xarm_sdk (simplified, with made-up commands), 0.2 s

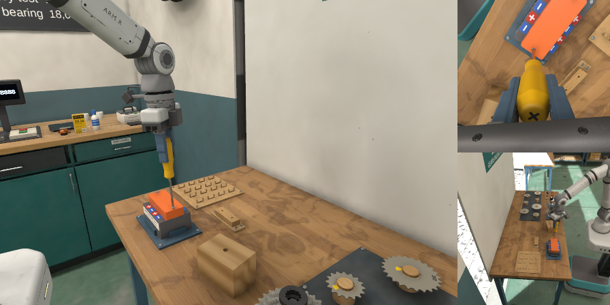R 452 234 229, 2 0 -100, 64 77 1, 27. Camera 319 -433 446, 39 87 -31, 91 -42 -3
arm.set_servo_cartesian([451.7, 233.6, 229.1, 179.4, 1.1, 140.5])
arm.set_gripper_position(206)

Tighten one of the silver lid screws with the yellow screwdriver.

arm.set_servo_cartesian([451.6, 233.8, 226.2, 179.6, 1.0, 120.0])
arm.set_gripper_position(1)
